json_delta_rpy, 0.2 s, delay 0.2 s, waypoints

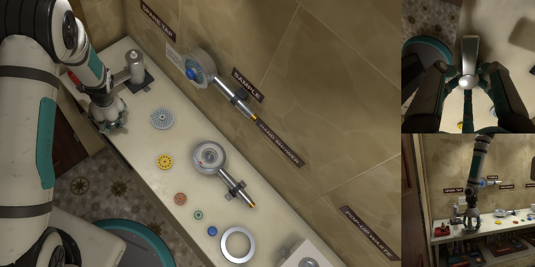R 502 179 18, 0 0 -100, 46 -89 0, 38, tips 0 -26 146, 25 -8 146, 16 22 147, -16 22 147, -25 -9 146. Camera 140 -204 1073, 39 8 -92, 41 -91 10

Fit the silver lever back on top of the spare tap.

{"arm": {"position": {"x": 1.9, "y": -0.7, "z": 65.0}, "rotation": {"roll": 0.3, "pitch": -0.3, "yaw": 0.2}, "grip": 0.15, "thumb": {"thumb_x": 0.0, "thumb_y": 15.5, "thumb_z": -7.0}, "index": {"index_x": -22.7, "index_y": 6.2, "index_z": -11.7}, "middle": {"middle_x": -14.0, "middle_y": -19.8, "middle_z": -12.9}, "ring": {"ring_x": 14.9, "ring_y": -19.8, "ring_z": -12.8}, "little": {"little_x": 20.4, "little_y": 7.6, "little_z": -11.4}}}
